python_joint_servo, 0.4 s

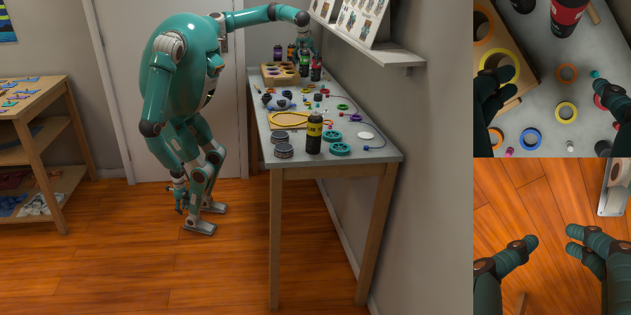R joints 10 36 -69 64 3 -27 -18, 41 -310 327, -1 -1 -100, -1 100 -1, 30, tips 0 -24 145, 12 23 147, -12 23 147. L joints 105 63 -73 96 -100 106 42, 543 274 959, 7 39 -92, 98 -21 -1, 86, tips 0 55 146, 12 -48 147, -12 -48 147. Torso joints 426. Base. Camera 785 -1496 1435, -30 81 -51, 95 32 -4
right.servo_j([0.168, 0.634, -1.198, 1.110, 0.058, -0.476, -0.309])
right.gripper.move(0.030)
right.move_thumb(0.000, -0.024, 0.145)
right.move_index(0.012, 0.023, 0.147)
right.move_middle(-0.012, 0.023, 0.147)
left.servo_j([1.828, 1.097, -1.279, 1.674, -1.742, 1.856, 0.727])
left.gripper.move(0.086)
left.move_thumb(0.000, 0.055, 0.146)
left.move_index(0.012, -0.048, 0.147)
left.move_middle(-0.012, -0.048, 0.147)
torso.move(0.426)
base.move(0.000, 0.000, 0.000)

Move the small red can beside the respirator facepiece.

right.servo_j([0.168, 0.635, -1.197, 1.112, 0.057, -0.476, -0.309])
right.gripper.move(0.029)
right.move_thumb(0.000, -0.024, 0.146)
left.servo_j([1.981, 1.048, -1.537, 1.619, -1.838, 1.890, 0.741])
left.gripper.move(0.069)
left.move_thumb(0.000, 0.046, 0.146)
left.move_index(0.012, -0.042, 0.147)
left.move_middle(-0.012, -0.042, 0.147)
